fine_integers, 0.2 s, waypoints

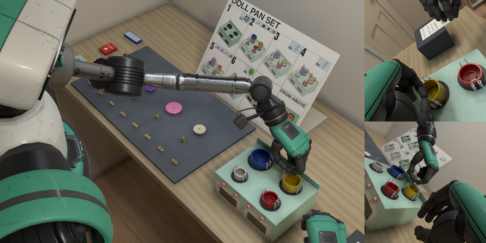R 538 -172 136, 21 46 -86, 36 79 50, 12, tips 15 33 124, 21 60 125, 4 61 125, -12 61 122, -28 63 109. L 591 9 115, 2 -10 -99, -44 89 -10, 0, tips 17 -39 106, 19 -52 108, 6 -44 70, -10 -41 63, -21 -40 57. Base. Camera 99 -584 1029, 24 66 -71, 94 -34 0
53796,-17154,13645,6186,28661,7712,1218,1478,3313,12415,2098,5994,12538,402,6068,12527,-1248,6127,12185,-2760,6271,10939,59119,942,11460,7109,-30498,1583,0,1740,-3855,10639,1910,-5189,10765,614,-4373,7013,-956,-4074,6251,-2119,-3996,5655,0,0,0

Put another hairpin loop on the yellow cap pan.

53798,-17180,13666,6225,28648,7721,1215,1457,3280,12383,2099,5981,12503,406,6047,12463,-1250,6122,12187,-2735,6255,10925,59083,950,10951,7338,-30486,1615,0,1759,-4007,10586,1866,-5088,10714,592,-4362,7076,-968,-4110,6303,-2095,-4004,5656,3,-1,0
